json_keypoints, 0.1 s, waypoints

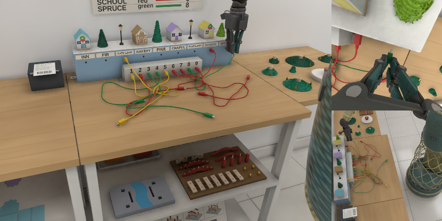R 543 -771 900, -1 1 -100, -67 -75 0, 11. Camera 226 452 1299, 40 -76 -51, -88 -48 2
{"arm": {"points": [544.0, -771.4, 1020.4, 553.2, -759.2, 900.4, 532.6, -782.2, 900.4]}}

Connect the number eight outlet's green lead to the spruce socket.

{"arm": {"points": [561.6, -783.6, 1021.5, 566.6, -775.4, 901.5, 553.2, -790.3, 901.6]}}
